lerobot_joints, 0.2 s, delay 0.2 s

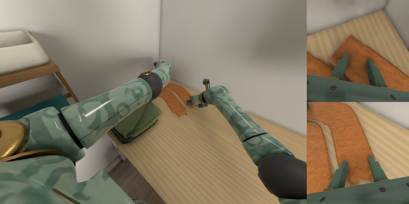R joints 81 -10 -59 39 68 -60 12, 717 110 818, 46 46 -76, 71 -70 1, 46. L joints 100 -9 108 35 -106 -52 42, 765 400 819, 39 41 -83, 71 -70 -1, 41. Torso joints 212. Base. Head 34 43. Camera 192 47 1250, 60 41 -68, 57 -83 0
{"right_j1.pos": 81.1, "right_j2.pos": -10.0, "right_j3.pos": -59.1, "right_j4.pos": 39.4, "right_j5.pos": 67.6, "right_j6.pos": -60.4, "right_j7.pos": 11.9, "right_grip.pos": 42, "left_j1.pos": 99.6, "left_j2.pos": -8.9, "left_j3.pos": 107.8, "left_j4.pos": 35.2, "left_j5.pos": -105.6, "left_j6.pos": -52.0, "left_j7.pos": 42.3, "left_grip.pos": 38, "t1.pos": 212.0, "forward.pos": 0.0, "left.pos": 0.0, "turn_left.pos": 0.0, "pan.pos": 34.4, "tilt.pos": 43.0}

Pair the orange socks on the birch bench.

{"right_j1.pos": 81.5, "right_j2.pos": -10.7, "right_j3.pos": -59.0, "right_j4.pos": 38.0, "right_j5.pos": 67.7, "right_j6.pos": -60.4, "right_j7.pos": 11.9, "right_grip.pos": 38, "left_j1.pos": 99.4, "left_j2.pos": -8.6, "left_j3.pos": 107.6, "left_j4.pos": 34.5, "left_j5.pos": -105.6, "left_j6.pos": -52.0, "left_j7.pos": 42.6, "left_grip.pos": 38, "t1.pos": 212.0, "forward.pos": 0.0, "left.pos": 0.2, "turn_left.pos": 0.0, "pan.pos": 34.3, "tilt.pos": 43.0}
